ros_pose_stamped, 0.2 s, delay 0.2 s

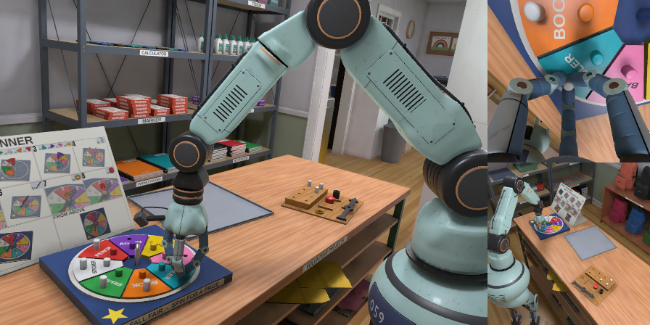R 475 -157 53, 2 1 -100, -33 -94 -2, 9, tips 0 -13 146, 11 6 145, -10 5 145. Base. Camera 570 582 502, -26 -93 -27, -97 24 10
pose: {position: {x: 0.4750, y: -0.1575, z: 0.0528}, orientation: {x: -0.986, y: 0.167, z: -0.010, w: 0.009}}
gripper: {position: 0.0086}
thumb: {thumb_x: 0.0000, thumb_y: -0.0127, thumb_z: 0.1457}
index: {index_x: 0.0111, index_y: 0.0058, index_z: 0.1450}
middle: {middle_x: -0.0103, middle_y: 0.0054, middle_z: 0.1451}
base: {forward: 0.0000, left: 0.0000, turn_left: 0.000}

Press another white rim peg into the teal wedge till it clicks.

pose: {position: {x: 0.4749, y: -0.1573, z: 0.0547}, orientation: {x: -0.986, y: 0.167, z: -0.010, w: 0.009}}
gripper: {position: 0.0182}
thumb: {thumb_x: 0.0000, thumb_y: -0.0173, thumb_z: 0.1459}
index: {index_x: 0.0155, index_y: 0.0081, index_z: 0.1453}
middle: {middle_x: -0.0148, middle_y: 0.0083, middle_z: 0.1449}
